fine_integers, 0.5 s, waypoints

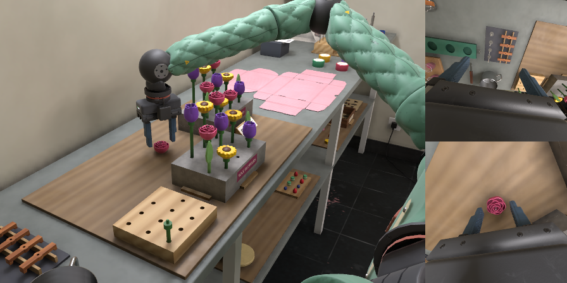R 784 -97 48, 0 0 -100, -43 -90 0, 58. L 766 418 280, 0 0 -100, 0 -100 0, 110. Camera 102 621 565, 51 -72 -47, -82 -58 0
78357,-9747,4830,-30609,6961,19,5793,76613,41807,27985,31409,-4,-29,11000

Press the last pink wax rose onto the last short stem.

78387,-9677,3027,-30694,6817,-13,5793,76650,41820,27965,31423,-9,-30,11000
